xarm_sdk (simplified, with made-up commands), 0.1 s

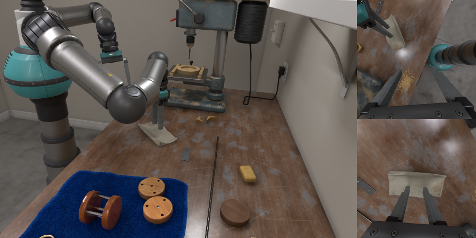R 315 -232 41, 0 0 -100, 1 100 0, 35. L 246 -30 129, 3 -30 -95, -95 29 -12, 80. Camera -61 -915 466, 50 73 -46, 84 -55 4
right.set_servo_cartesian([314.8, -232.1, 40.7, 179.9, -0.2, 179.2])
right.set_gripper_position(372)
left.set_servo_cartesian([246.0, -29.7, 128.7, -172.6, -16.2, -109.2])
left.set_gripper_position(850)

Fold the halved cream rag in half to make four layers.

right.set_servo_cartesian([314.7, -231.0, 17.7, 179.9, -0.2, 180.0])
